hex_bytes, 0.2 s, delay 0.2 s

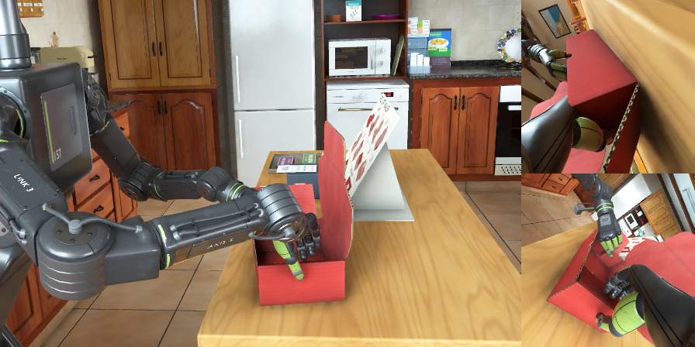R 50 443 978, 27 93 25, 0 -26 97, 34, tips 15 22 124, 21 73 125, 4 71 125, -12 72 122, -27 74 109. L 63 461 1204, 93 35 8, -8 -1 100, 0, tips 16 -40 124, 17 -51 126, 6 -45 63, -10 -43 56, -22 -42 51. Base. Camera 518, -1 27 96, 100 4 0

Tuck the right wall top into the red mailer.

8197F286C8907707A9A72800800800800800800800800800800800800800800800800800800800800800FFF800800800800800800800800800800800800800800800800800800
